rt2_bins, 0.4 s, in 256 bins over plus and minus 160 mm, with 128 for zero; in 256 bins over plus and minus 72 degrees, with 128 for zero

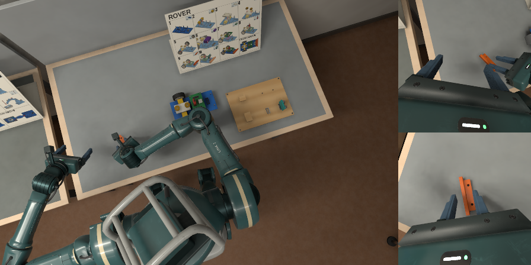R 397 177 855, 47 30 -83, 53 -85 0, 37. L 402 330 973, 56 -25 -79, -41 -91 0, 97. Base. Camera 156 -105 2008, 16 -5 -99, -29 -96 0

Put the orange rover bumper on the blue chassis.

0 130 133 110 128 129 128 169 128 128 128 128 128 128 30 128 128 128
